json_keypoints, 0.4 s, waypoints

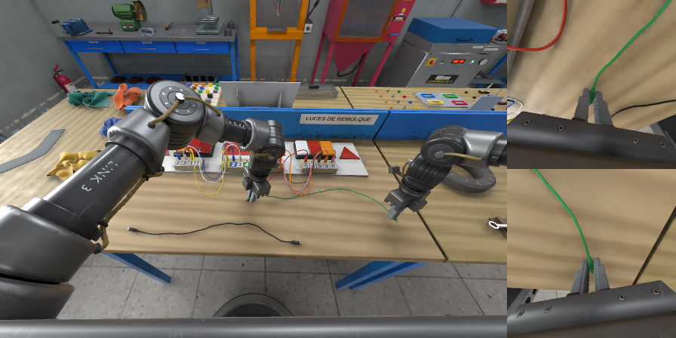R 423 -485 45, -13 -6 -99, 33 -95 1, 10. L 503 2 33, -6 17 -98, -90 -45 -2, 10. Base. Head 0 49. Camera 131 -2 621, 66 0 -75, -1 -100 0
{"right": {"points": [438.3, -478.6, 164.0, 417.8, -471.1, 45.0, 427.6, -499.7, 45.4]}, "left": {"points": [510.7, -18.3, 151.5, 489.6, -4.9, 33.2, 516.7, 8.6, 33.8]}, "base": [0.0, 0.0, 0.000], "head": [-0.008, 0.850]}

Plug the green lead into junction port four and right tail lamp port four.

{"right": {"points": [431.1, -428.4, 216.0, 458.7, -417.4, 99.3, 463.7, -436.9, 100.4]}, "left": {"points": [486.0, 15.0, 204.1, 509.6, 3.1, 86.6, 524.7, 16.0, 90.1]}, "base": [-0.1, 0.0, 0.000]}
